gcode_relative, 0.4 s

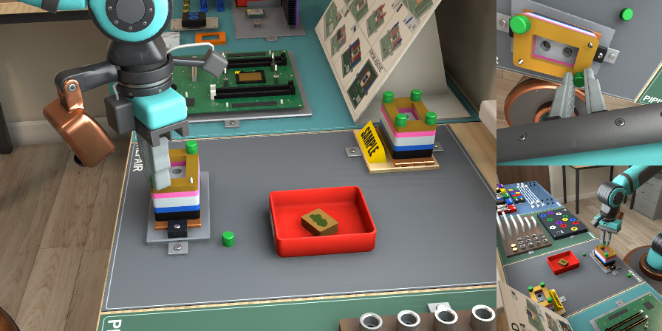R 509 225 80, 0 0 -100, 81 -58 1, 14. Camera 851 -328 506, -31 78 -55, 94 35 -3

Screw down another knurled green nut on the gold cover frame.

G91 G1 X0.3 Y-0.5 Z0.0 A0.0 B0.0 C11.4 S28.5
